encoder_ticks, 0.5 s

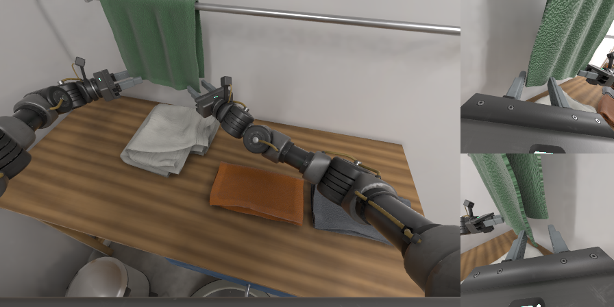R joints 51 6 -67 76 11 -20 45, 721 108 1010, 79 62 0, 62 -79 0, 44. L joints 67 37 -71 38 -14 59 61, 774 322 1016, 53 -85 0, -85 -53 0, 45. Torso joints 731. Base. Head 0 52. Camera 125 0 1420, 61 0 -79, 0 -100 0
2633,2114,1290,2914,2177,1823,2565,44,2811,2474,1244,2479,1891,2715,2742,45,731,0,0,2048,2048,2641

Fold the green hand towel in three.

2633,2115,1291,2915,2176,1823,2565,36,2810,2473,1244,2478,1891,2715,2742,36,731,0,0,2048,2049,2641
